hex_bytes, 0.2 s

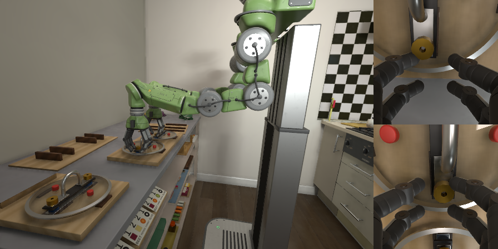R -182 282 1012, 0 100 0, 98 0 -20, 26, tips 19 -19 146, 18 23 147, -18 22 147, -18 -22 146. L -209 280 751, -1 100 0, 98 1 -20, 31, tips 18 21 147, 18 -26 148, -18 -22 146, -18 22 146. Base. Camera 344, 1 22 98, 100 -3 0

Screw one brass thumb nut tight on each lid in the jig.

77C8237FD800800800C9A8027ED80280080080080080080080080080087C7DD7FF800800800DC380680C7FF800800800800800800800800800800800800
